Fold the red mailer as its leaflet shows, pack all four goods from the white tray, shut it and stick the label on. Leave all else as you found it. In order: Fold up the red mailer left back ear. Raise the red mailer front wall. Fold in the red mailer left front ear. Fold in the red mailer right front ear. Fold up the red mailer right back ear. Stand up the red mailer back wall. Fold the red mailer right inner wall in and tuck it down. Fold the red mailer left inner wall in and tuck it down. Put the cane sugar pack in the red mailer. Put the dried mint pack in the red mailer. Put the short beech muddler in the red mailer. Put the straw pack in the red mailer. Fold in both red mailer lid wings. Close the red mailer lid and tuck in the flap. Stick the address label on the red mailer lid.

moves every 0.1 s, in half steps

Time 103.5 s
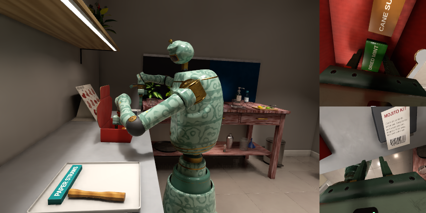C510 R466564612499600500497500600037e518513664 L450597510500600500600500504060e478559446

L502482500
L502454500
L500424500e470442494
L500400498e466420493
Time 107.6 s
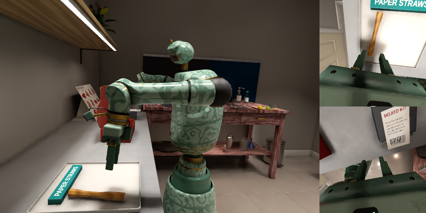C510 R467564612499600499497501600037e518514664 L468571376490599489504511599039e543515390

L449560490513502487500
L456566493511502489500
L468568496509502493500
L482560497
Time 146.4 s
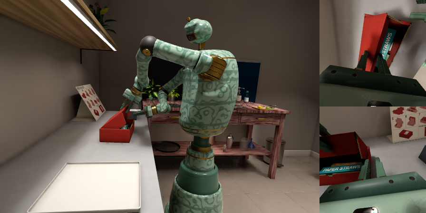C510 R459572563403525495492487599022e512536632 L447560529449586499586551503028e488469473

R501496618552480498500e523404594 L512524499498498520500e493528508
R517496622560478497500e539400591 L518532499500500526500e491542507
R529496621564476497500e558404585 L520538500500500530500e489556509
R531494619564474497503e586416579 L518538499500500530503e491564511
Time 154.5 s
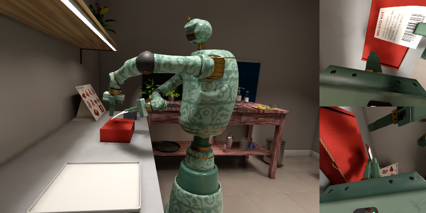C510 R451561528404526496474404499000e499539603 L433563506484598509599516504000e487490448

R498518502 L499502516
R498538502 L495504536500500502500
R500550502 L492508554500500504500
R504552500 L489510563500500506500
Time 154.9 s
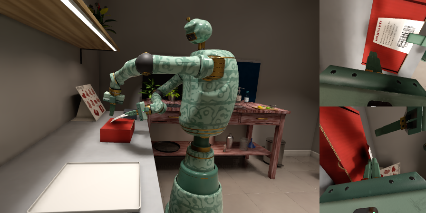C510 R451568529404526496474403499000e500541603 L432564513483598509598517504000e485491454

R506542498 L489512569
R506528498e502504494 L489516569500500504500
R504514500 L492528552498500504500
L496540532500500504500
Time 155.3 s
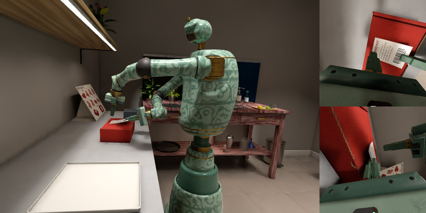C510 R452575529404526496474403499000e501542601 L429569526480598508598519504000e485496468

L499538514
L500530502500500502500
L500524500
L500520500
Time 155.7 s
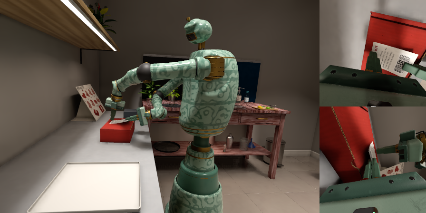C510 R452575528404526496474403499000e501542601 L429575528479598508598520504000e485501471

L502518500
L502516498
L500510498
hold
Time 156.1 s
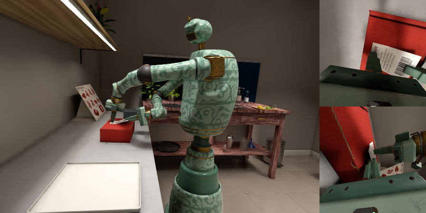C510 R452575529404526496474403499000e501542601 L429578528479597508598521504000e485502472

hold
R502498500500500500514
hold
L500508498
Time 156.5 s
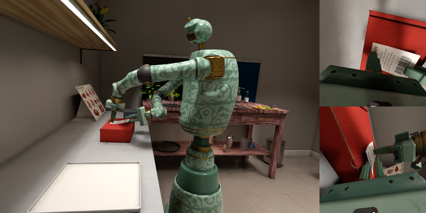C510 R452575529404526496474403499014e501542601 L429578528479597508598521504000e485502472

R502500500
hold
hold
L500502498
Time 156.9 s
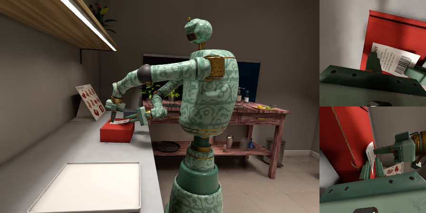C510 R452575529404526496474403499014e501542601 L429578528479597508598521504000e485502472

L500490498
L512482499500500494500e496482496
L532482500501500486500
L540492501499500482500
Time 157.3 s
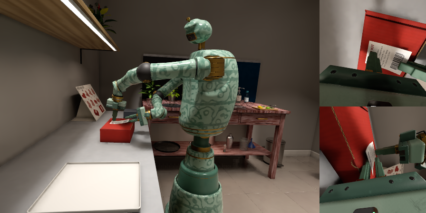C510 R452575529404526496474403499014e501543601 L433576528485599508599514504000e485500471

L528504500499500484500
L516516501501500490500
L508522501
R508498501 L504518500
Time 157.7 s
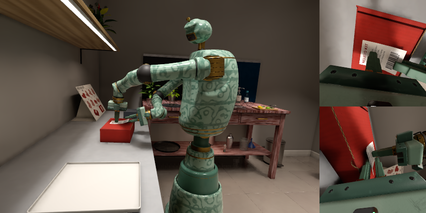C510 R452575529404526496474404499014e501542601 L436579528491599508600508504000e485502471

R518496503
R523496512
R524494526
R521492546
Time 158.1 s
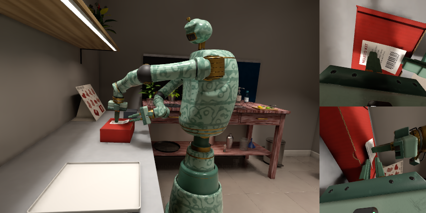C510 R457574533404526496474404499014e503544605 L436579528491599508600509504000e485502471

R509488569e507480565
R499486584500500500503e504464579
R493482596e507454587
R490478600500502500507e513448589
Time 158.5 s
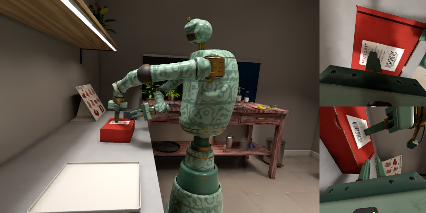C510 R456570551404526496474404499023e505537621 L436579528491599508600509504000e485502471

R488476599e519442588
R486476599500500502505e524438584 L502502500
R484476599e530434581 L502490500
R484474599500500500506e538432575 L512482499
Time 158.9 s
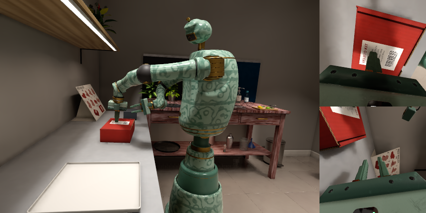C510 R453565572404526496474403499034e509524639 L436577528491599508600508504000e485501471

R486474597e547432570 L532480500
R489476591500500500504e549440560 L540492499
R492478582e548450548 L530506498
R491484565e541462535 L516518499
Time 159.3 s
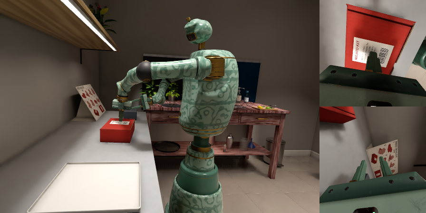C510 R450561591404526496474403499038e520511653 L443577528491599508600509504000e485499467

R492488548e530474522 L508520501
R496494528 L504518500
R499496512
hold
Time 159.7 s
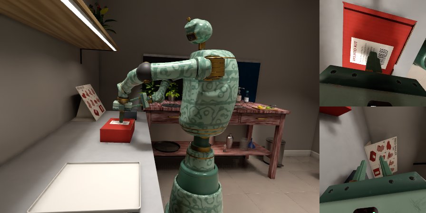C510 R449559596404526496474403499038e524507656 L443579529491599508600509504000e485500467

hold
L500502498
L500490498
L512482499
L532482500
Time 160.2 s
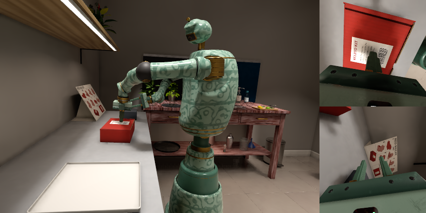C510 R449560596404526496474404499038e524507656 L444577528491599508600508504000e485499466

L540492501
L530504500
L516516499
L506522500
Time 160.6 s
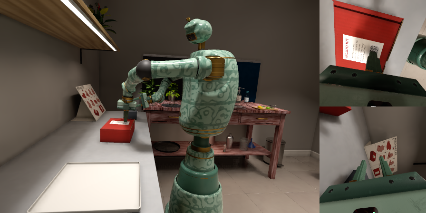C510 R449560596404526496474403499038e524507656 L450578529491599508600509504000e485497463

L504518500
L502508500
hold
hold
L502496500
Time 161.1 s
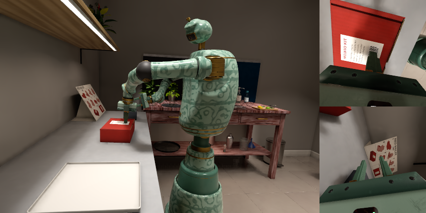C510 R449560596404526496474403499038e524507656 L450579529491599508600509504000e485498464

L502476500e498478498
L501454490500500500510
L504440470500500500507
L508446444500500500507
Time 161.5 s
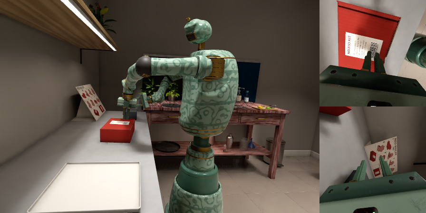C510 R449560596404526496474403499038e524507656 L451571526491599508600509504005e485492460

L509462416
L510476400500500498513
L512480395
L512478395500500500509
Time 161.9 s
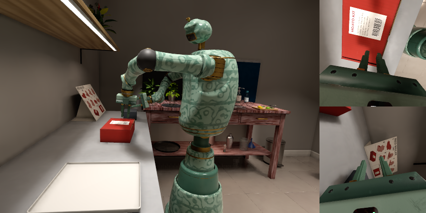C510 R449560596404526496474403499038e524507656 L453565507491599509600509504021e489487441

L512478395
L512480401498500500506e542482419
L511484411e539486435
L508486428e534490448
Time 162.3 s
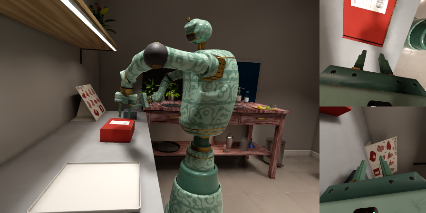C510 R449559596404526496474403499038e524507656 L456560486490599509599509504036e498484424

L506490448
L504494470
L501496488
hold
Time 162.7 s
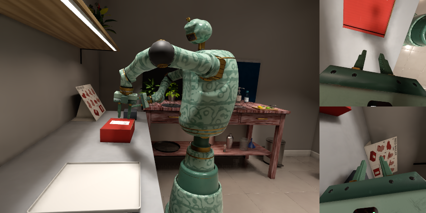C510 R449560596404526496474403499038e524507656 L456559479491599508600509504036e502483418

L500500500
hold
hold
hold
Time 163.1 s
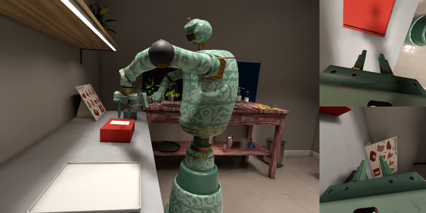C510 R449560596404526496474403499038e524507656 L456559479491599508600509504036e502483418

hold
hold
hold
hold
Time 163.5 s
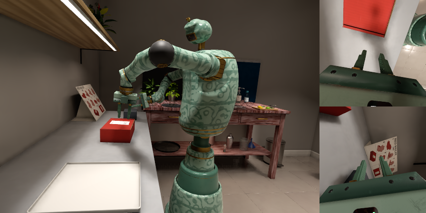C510 R449560596404526496474403499038e524507656 L456559479491599508600509504036e502483418

done
